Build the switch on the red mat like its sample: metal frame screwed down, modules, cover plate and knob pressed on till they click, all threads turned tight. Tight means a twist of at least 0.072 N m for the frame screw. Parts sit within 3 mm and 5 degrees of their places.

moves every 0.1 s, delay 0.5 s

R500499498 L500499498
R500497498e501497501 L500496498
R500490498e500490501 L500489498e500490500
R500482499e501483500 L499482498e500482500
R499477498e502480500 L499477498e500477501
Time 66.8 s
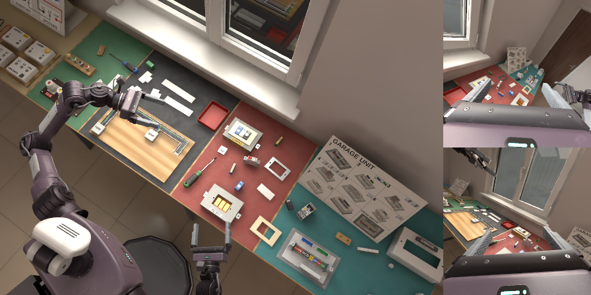C568 R493802300504507600592462499110e436843216 L449769389594529481492466406110e332791369

R499477498e503480500 L500477498e500477501
R500480498e501480501 L500480498e500480500
R501487499e498483501 L500487498e500486499
Re498492501
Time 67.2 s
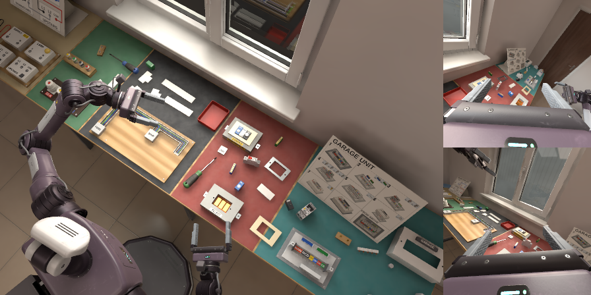C568 R493799300504507600592462499110e436841216 L449765389594529481492466406110e332789369

hold
hold
hold
L499498498
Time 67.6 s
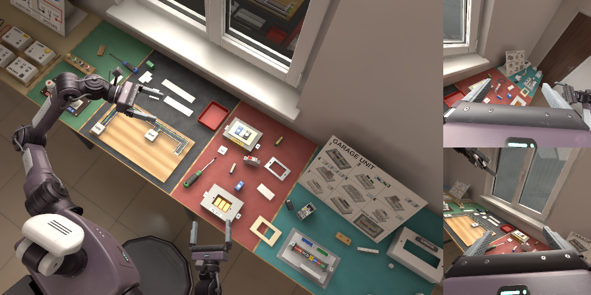C568 R493790300504507600592462499110e437832216 L449756389594529481492466406110e332780369

L502499498502501501500
R499499498 L509504499505503504500
L513508501507504507500
L513515502509504509500e514481513
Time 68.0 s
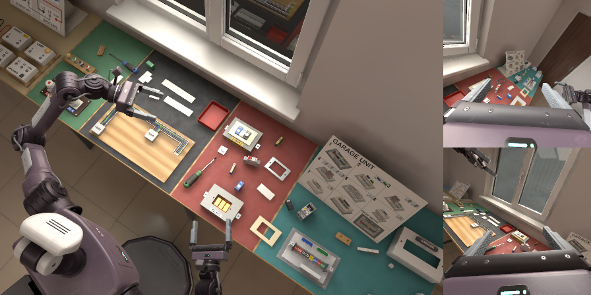C568 R493790300504507600592462499110e436830216 L449756389594529481492466406110e332778369

L514521499511505511500e530499516
L515526496511506511500e531501515
L507536488510505509500e507498504
L496547479508504507500e484498493
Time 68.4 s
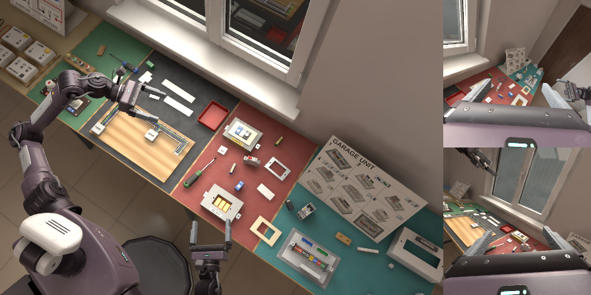C568 R493790300504507600592462499110e436830216 L452757389592534480490470405110e331774370

L489552475506503506500
L487551474505502505500
L488552475504502504500
L489552475504502504500
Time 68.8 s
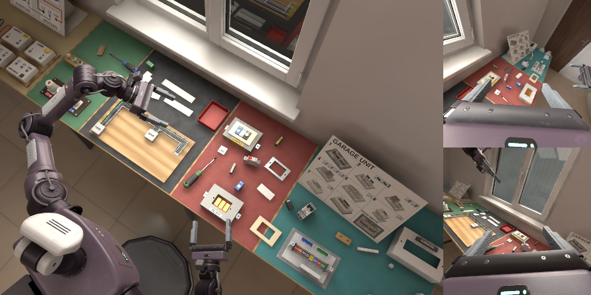C568 R493790300504507600592462499110e436830216 L458768390584550480486483402110e341769376

L489551475504502504500
L488551475504502504500
L488551475504502504500
L488550476504502504500
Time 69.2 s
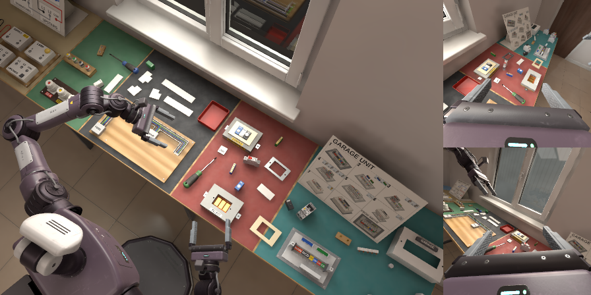C568 R493789300504507600592462499110e436830216 L454791379578560481483491402110e331767372

L489544478503502503500
L491537482503502503500
L493526486
L496515491501501501500
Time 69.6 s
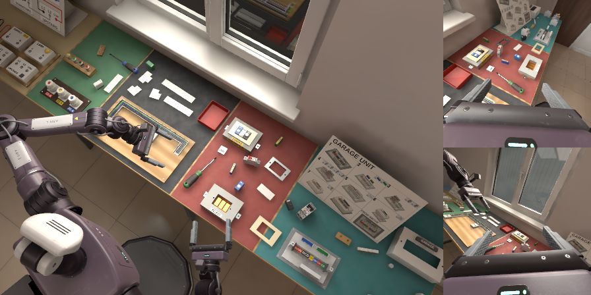C568 R493790300504507600592462499110e436830216 L449815369574565483481496402110e324759368

L498507495501501501500
L499504497501500501500
L499502498
hold
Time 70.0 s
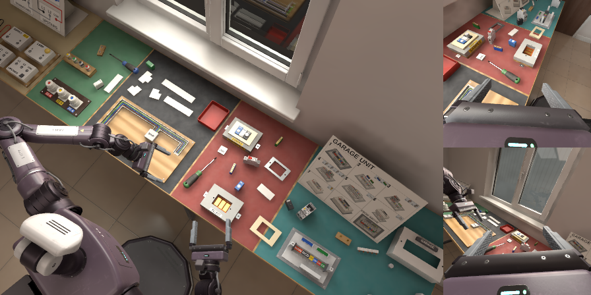C568 R493790300504507600592462499110e436830216 L445833360570570484478499403110e324763367

L499500498
hold
hold
hold
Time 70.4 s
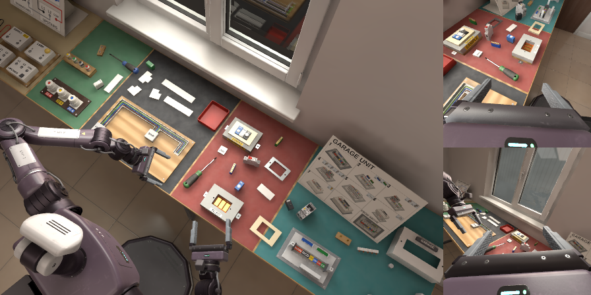C568 R493790300504507600592462499110e436830216 L444837359569571484477500403110e324765367

hold
hold
L500498498
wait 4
R499498500501499500500
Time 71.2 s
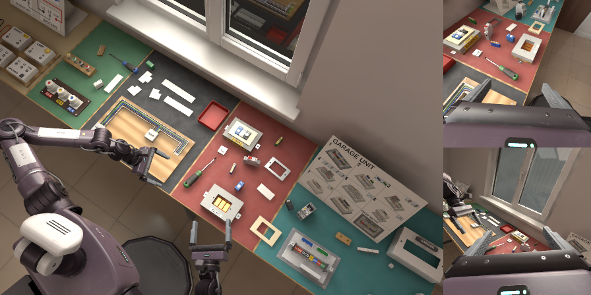C568 R493790300504507600592462499110e436830216 L444837359569571484477500403110e324765367

R497494503501498499500
R495491507502497498500e511500499 L500499498
R493487511502495498500e516500497
R490484514503493498500e521500498
R486482516503492498500e525501499
R482481518503491497500e529500499
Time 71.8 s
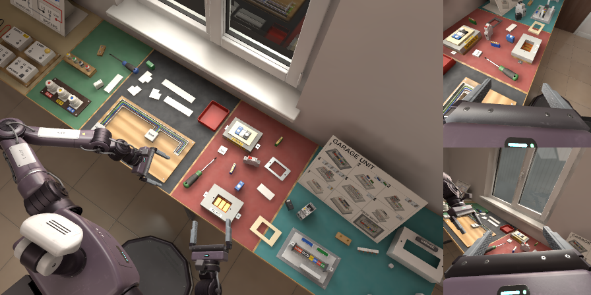C568 R493789301503506600592462500110e437830216 L444837359569571484477500403110e324765367

R478481519502490497500e532498499
R474482519501489497500e535495499
R471484519501488497500e538492498
R469488519499487497500e541490497
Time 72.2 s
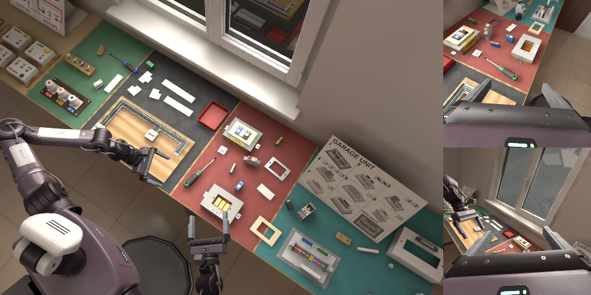C568 R490784306496504600591459505110e443830215 L444837358569571484477500403110e324765367

R467494517497487497500e543486497
R466500515495488498500e543483496
R466507512494488498500e543480494
R469514509492489498500e542476493
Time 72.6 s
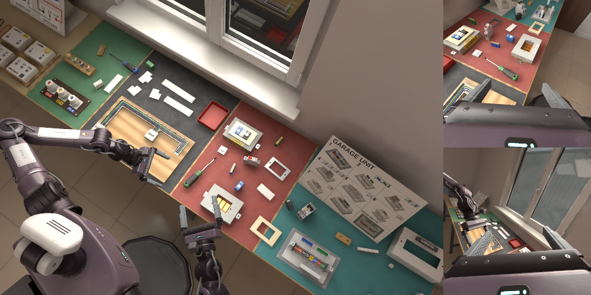C568 R480776315481502598587455518110e457829215 L444837358569571484477500403110e324765367

R474522506489492498500e540472492
R480528503487494498500e538468490
R487534500486496499500e535465488
R496539497485498499500e532464486
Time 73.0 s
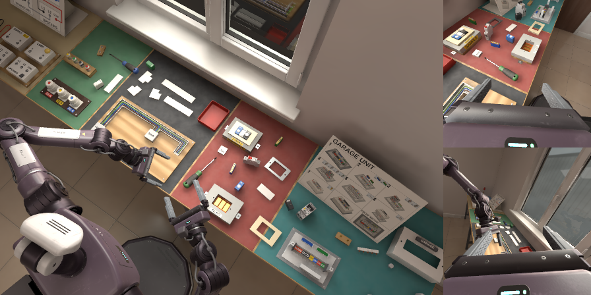C568 R464774324460509591579453539110e480821213 L444837358569571484477500403110e324764367

R504543493485501500500e527463484
R513543490485504500500e522462482
R521543487485507500500e517462481
R527542484485509501500e513463480
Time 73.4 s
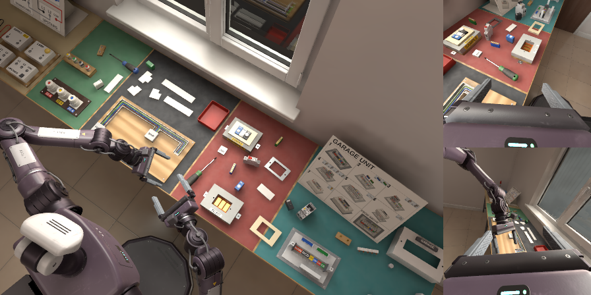C568 R454783327451523584573458554110e493811210 L444837358569571484477500403110e324764367

R532540481486511501500e508466480
R536536478487512501500e504468479 L499499499
R538532476489514501500e501468479
R538528475490514502500e498473480
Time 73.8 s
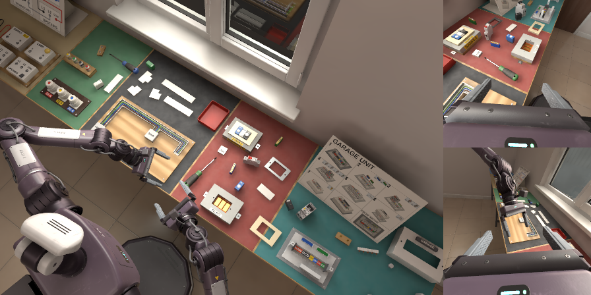C568 R455801325452542577574472561110e505795202 L444837358569571484477500403110e324764367

R537524475491514502500e496477481
R535520475493514502500e494479482
R533517475494514502500e492483482
R529514477495513502500e492487484
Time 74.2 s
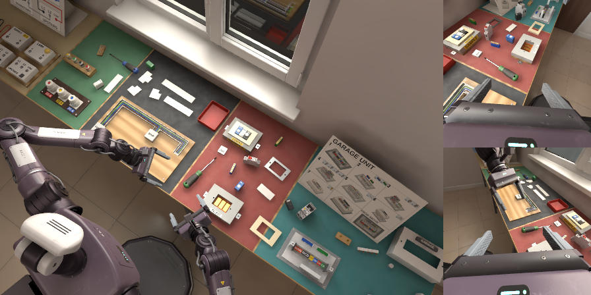C568 R469819318463558573584486553110e509779193 L444837358569571484477500403110e324764367

R524511479497511502500e493488489
R520509482498509501500
R516506485498507501500
R511505488498506501500
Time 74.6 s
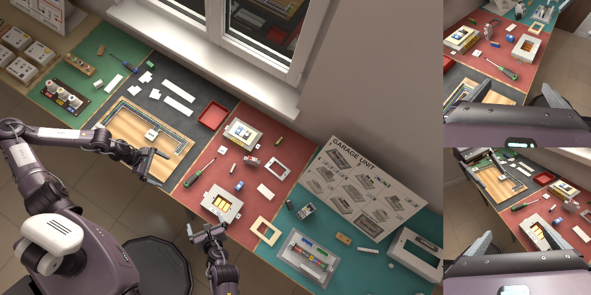C568 R488831306479567571595495532110e506766182 L444837358569571484477500403110e324764367

R506503493499504500500
R502501496
hold
R500499500500500500500
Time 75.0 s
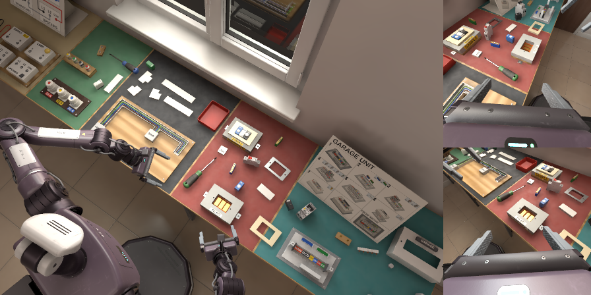C568 R498836298488569571598499518110e503762177 L444837358569571484477500403110e324764367

hold
hold
R499499499
hold
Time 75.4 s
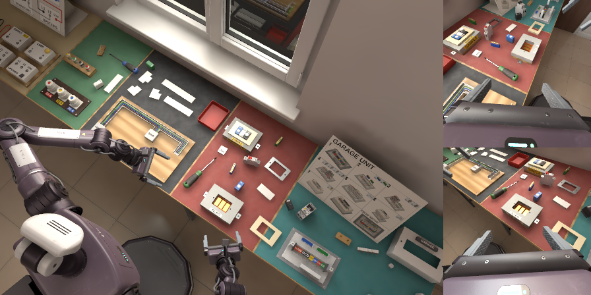C568 R501837294491571570599500512110e501761175 L444837358569571484477500403110e324764367

R498499498
hold
hold
hold
B502498503
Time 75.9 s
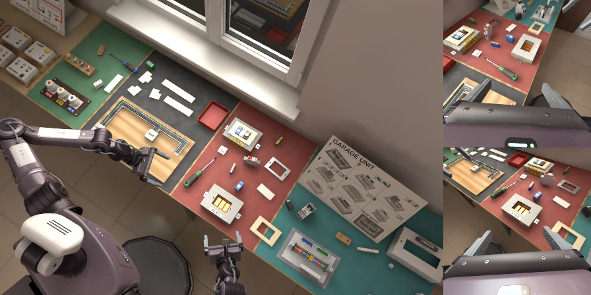C568 R502837295491571570599500512110e501761175 L444837358569571484477500403110e324764367

B507493514
B515486528
B522478542
B529472553
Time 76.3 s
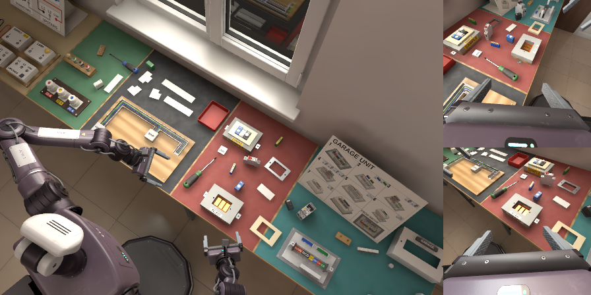C568 R501837294491571570599500512110e501761175 L444837358569571484477500403110e324764367

B534468562
B537466568
B539465571
B538465571
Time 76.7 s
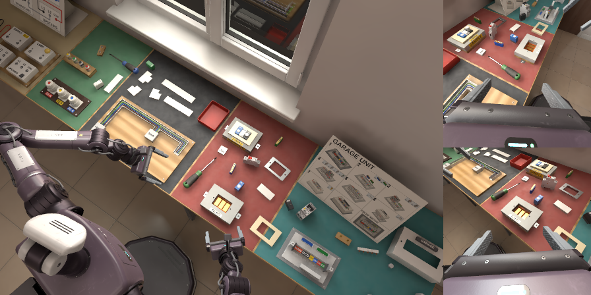C568 R504837300488571569598499518110e509761180 L442837361570570488483500401110e323765364

B536467567
B532471559
B526476549
B519481537
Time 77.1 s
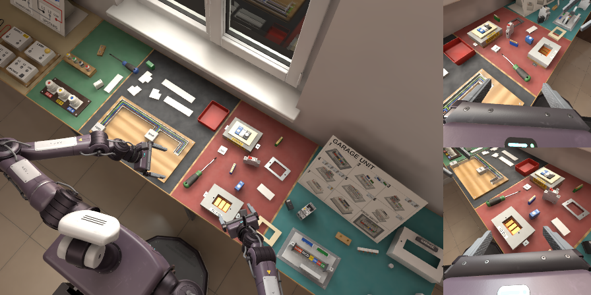C568 R515837321474571566593500537110e541761203 L443837369571571502503500400110e324765349

B512488524
hold
hold
hold
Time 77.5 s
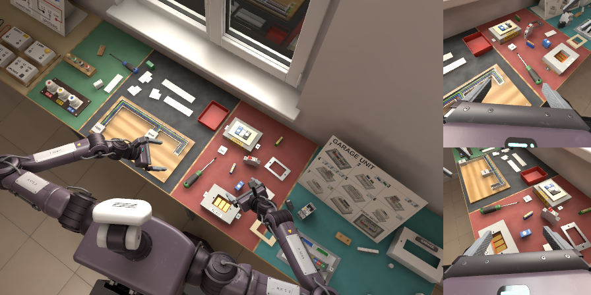C568 R521837345461571559584500554110e570761234 L441837377569571516522500402110e328764334

hold
R501500501
hold
hold
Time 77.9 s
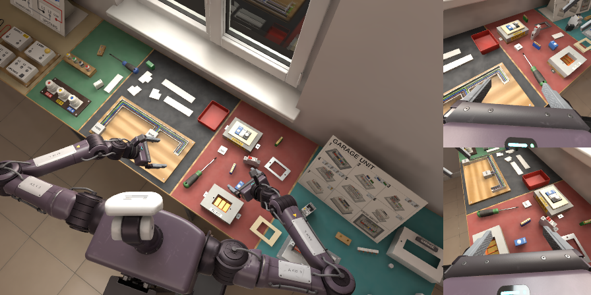C568 R521837352458571557580500559110e579760248 L440837379568571520528500404110e330763328

hold
hold
hold
R506502502500499500500
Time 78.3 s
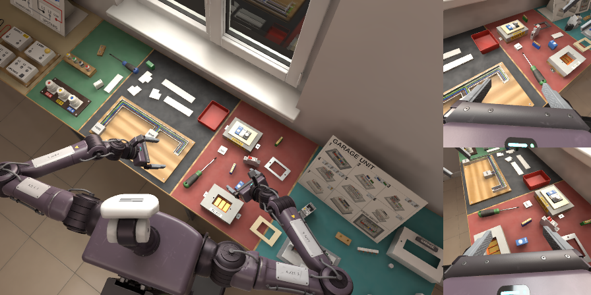C568 R520837351458571557581500559110e579761247 L439837379568571520528500404110e330764328

R514504506500498500496
R522507510500498500500
R529509513501497500493
R535512516501496501500
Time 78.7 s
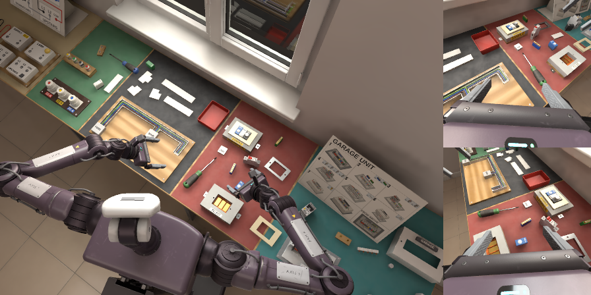C568 R520837351458571557581500559110e579761247 L439837379568571520528500404110e330764328

R539514518500495501500
R542514520500495500500
R542514520501495500497
R541514519501495500500
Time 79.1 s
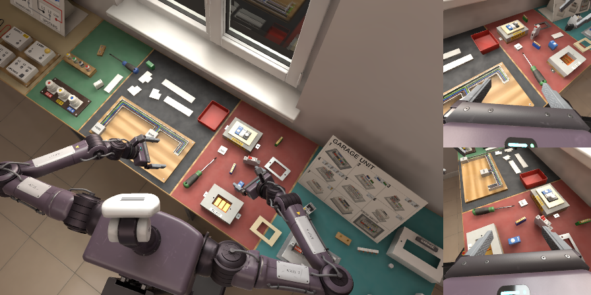C568 R530840356456570556578500562103e579762250 L439837379568571520528500404110e330764328

R539514519500495500500
R534511517500496500500
R528509513500497499500
R519506508
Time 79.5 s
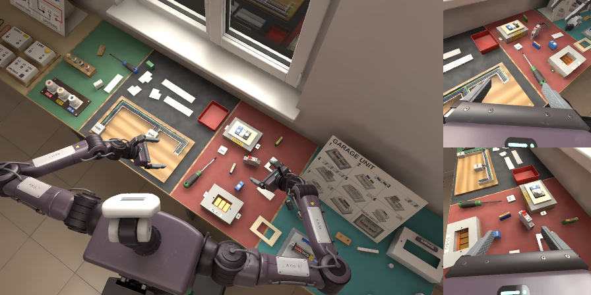C568 R548847365451570552573500568100e580766258 L439837379568571520528500404110e330764328

R510503504
R506501502500500500500
R503501501
hold
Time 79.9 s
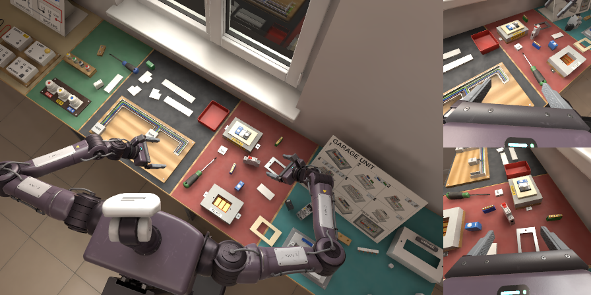C568 R562852372447569549569500573100e579770268 L439837379568571520528500404110e330764328

R500500499
hold
hold
R497506501501500500497
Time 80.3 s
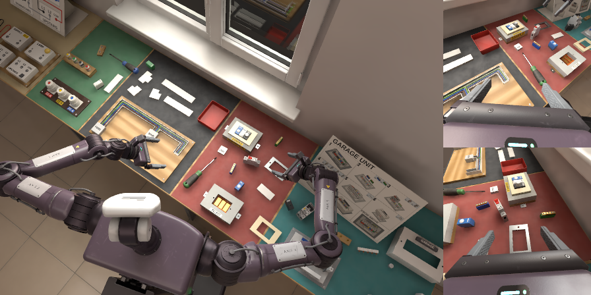C568 R567854374447569549568500574100e578771274 L439837379568571520528500404110e330764328

R494514504
R491523508500499500500
R489529510
R490530509500500499491
R493528505
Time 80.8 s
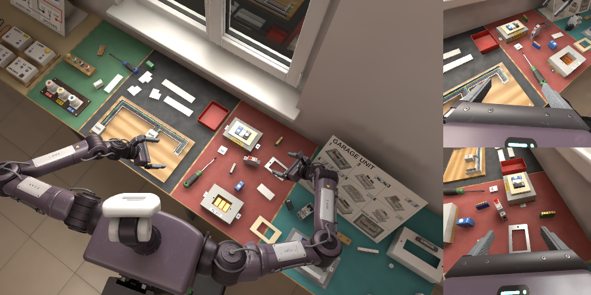C568 R567855374447569549568500573100e578772275 L439837379568571520528500404110e330764328

R496522501
R499515499
hold
R500501499
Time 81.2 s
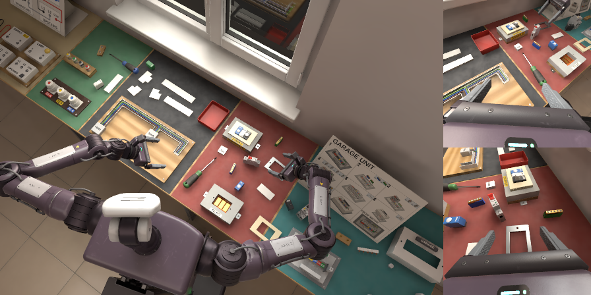C568 R563865378446569548567500574090e576776280 L439837379568571520528500404110e330764328

hold
R499499499500500500460
R499499499500500500460
R499499499500500500460
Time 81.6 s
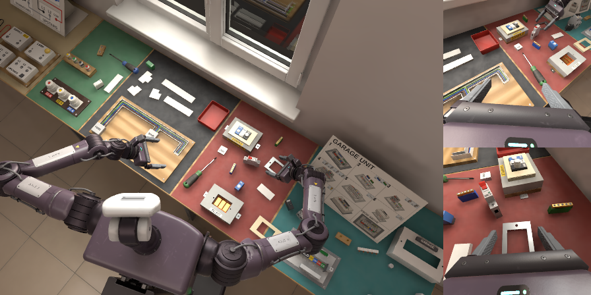C568 R562874379447570548567500574088e572782285 L439837379568571520528500404110e330764328

hold
R499499499500500500460
R499499499500500500490
R499499499500500500490
R499499499501500500490
hold
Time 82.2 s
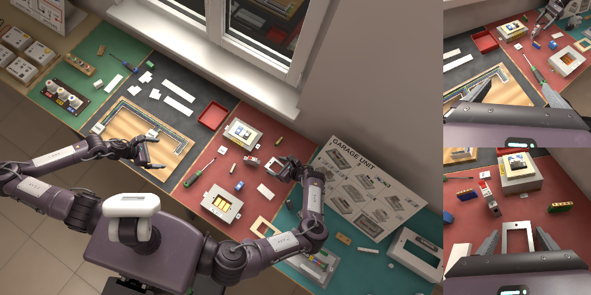C568 R562874379447570548567500574066e572782285 L439837379568571520528500404110e330764328

R500499499500500500500
hold
hold
hold
hold
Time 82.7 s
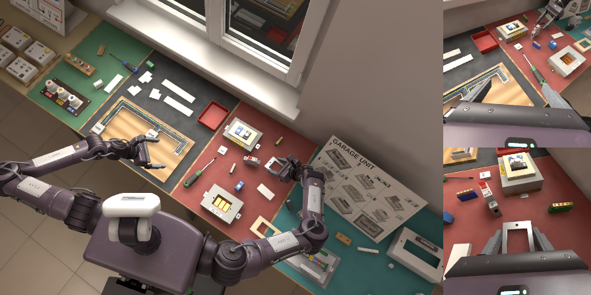C568 R562874379447569549567499574065e572782285 L439837379568571520528500404110e330764328

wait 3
R499491499
R499481499
R500469499
R499460498
R496453496500499500500
